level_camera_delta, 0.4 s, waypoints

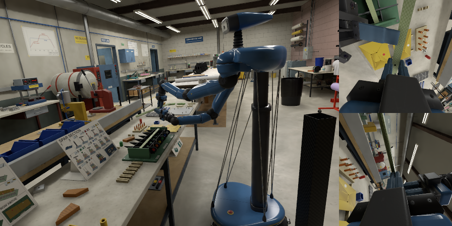R -156 410 1738, -71 -34 61, 23 -94 -26, 2. L -123 395 1798, -23 94 25, -72 -34 61, 19. Base. Camera 1434, -2 25 97, 100 9 0

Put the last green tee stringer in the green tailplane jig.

R501500500500500500514 L500500500500500500481 B500500500
